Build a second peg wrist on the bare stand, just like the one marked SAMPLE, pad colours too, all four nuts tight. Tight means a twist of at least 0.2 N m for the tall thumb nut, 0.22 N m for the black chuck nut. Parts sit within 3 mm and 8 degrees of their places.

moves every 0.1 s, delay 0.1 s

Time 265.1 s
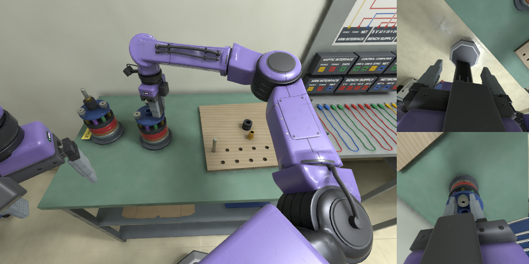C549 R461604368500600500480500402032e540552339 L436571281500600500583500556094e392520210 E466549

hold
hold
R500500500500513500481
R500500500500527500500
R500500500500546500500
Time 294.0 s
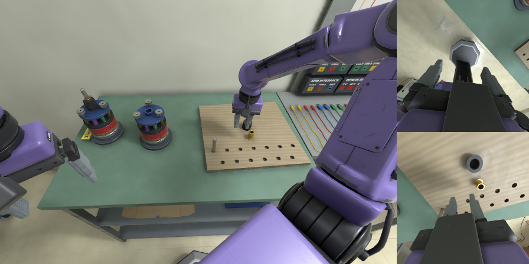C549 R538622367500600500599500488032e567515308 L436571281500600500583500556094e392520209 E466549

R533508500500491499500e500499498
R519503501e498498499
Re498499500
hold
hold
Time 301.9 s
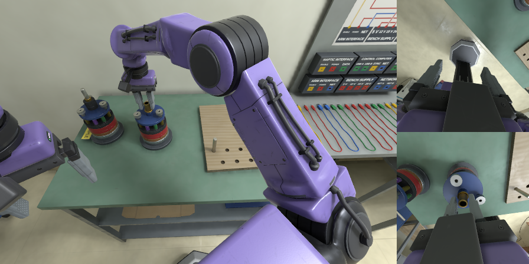C549 R450600371500600500600500503029e506526312 L436571281500600500583500556094e392520210 E466549

R509477497500498500500
R526478491500495500500
R544489485500492500500
R555501482500489500500
R560512480499487500497e544471486
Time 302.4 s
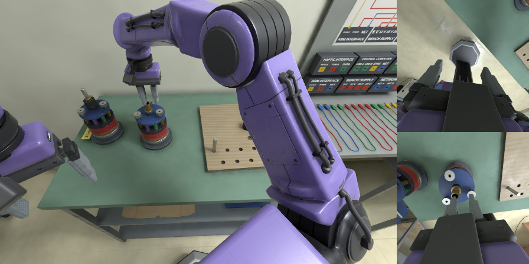C549 R457593369500600500600500507029e513519308 L436571281500600500583500556094e392520209 E466549

R560519480499486500500e545476489
R560523480499487499500e544481490
R559525480500487499500
R559527480500487499500
R558528481500486500500
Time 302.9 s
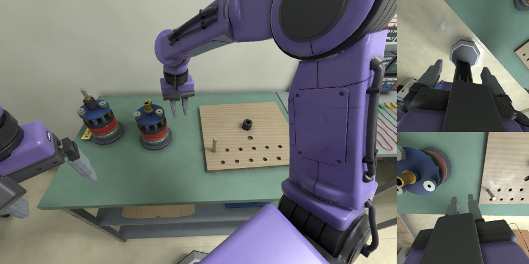C549 R481600361500600500597501525026e531508302 L436571281500600500583500556094e392520209 E466549

R555530482500486500500
R551531483500487500500
R543528485500490499500
R532523489500493499500
R520515493
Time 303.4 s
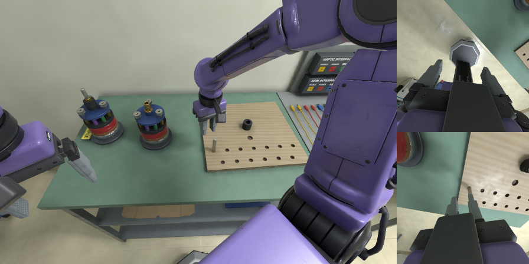C549 R505613353499600500590501544026e547506300 L436571281500600500583500556094e392520209 E466549

R509508497
hold
hold
hold
hold
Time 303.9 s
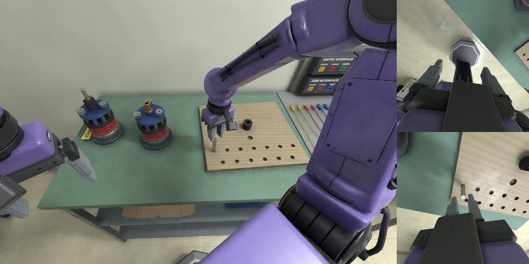C549 R512618351500600500588500548026e549506301 L436571281500600500583500556094e392520209 E466549

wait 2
R501510500
R501520500
R502527499
R501525500
R501516500
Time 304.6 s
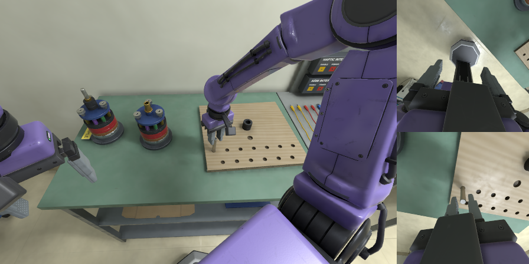C549 R512623351500600500588500548026e547508304 L436571281500600500583500556094e392520210 E466549

hold
hold
R500500499
R500500500500500500481
hold
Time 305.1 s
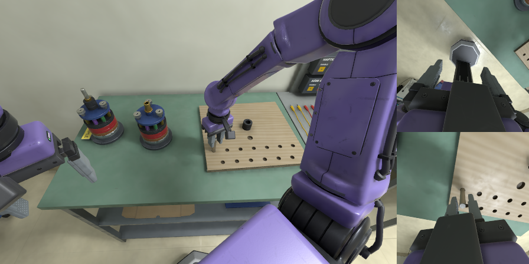C549 R512627351500600500588500548024e545509306 L436571281500600500583500556094e392520210 E466549

R500500500
hold
R500495500
R500485500
R493475502
R482469506e503495491
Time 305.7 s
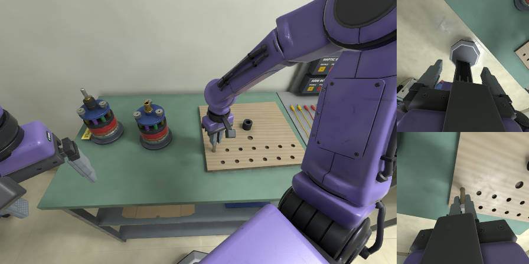C549 R512625350500600500588500548013e546509305 L436571281500600500583500556094e392520209 E466549

R469464510
R461460513
R456456514
R455454514
R454453515
